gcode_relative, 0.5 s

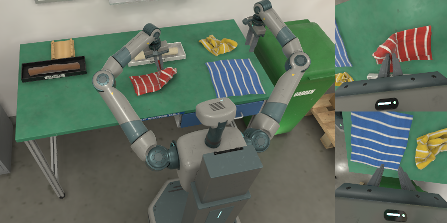R 640 -429 1020, 0 0 -100, 100 1 0, 50. L 619 100 968, 0 -20 -98, -1 98 -20, 9. Base. Camera -575 408 2195, 58 -18 -80, -23 -97 5

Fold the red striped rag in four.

T1 G91 G1 X0.0 Y0.4 Z0.1
T2 G91 G1 X-0.9 Y39.8 Z-16.1 A-10.5 B-0.3 C0.0 S4.9
